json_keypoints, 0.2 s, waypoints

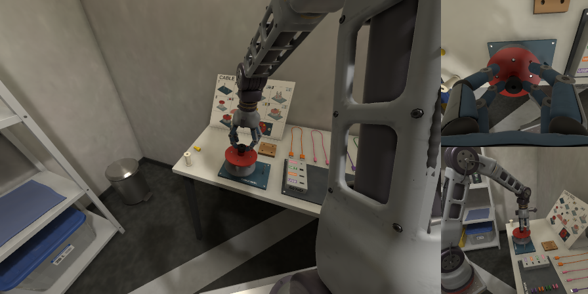R 796 0 130, 0 0 -100, -53 -85 0, 48, tips 18 -32 146, 18 32 146, -18 20 147, -18 -24 148. Base. Head -10 39. Camera 321 175 514, 77 -13 -63, -17 -98 0
{"arm": {"points": [796.3, -0.7, 250.4, 813.8, 28.4, 130.4, 777.9, -29.1, 130.4], "thumb": [18.4, -32.0, 146.3], "index": [18.4, 31.7, 146.5], "middle": [-18.4, 19.5, 147.3], "ring": [-18.4, -23.6, 148.4]}, "base": [0.0, 0.0, 0.000], "head": [-0.174, 0.677]}

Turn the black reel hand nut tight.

{"arm": {"points": [790.2, -5.9, 250.4, 820.2, 10.1, 130.5, 759.6, -20.8, 130.4], "thumb": [18.4, -32.5, 146.3], "middle": [-18.4, -5.3, 136.9], "ring": [-18.4, -8.2, 144.0]}, "base": [-0.2, 0.0, 0.000]}
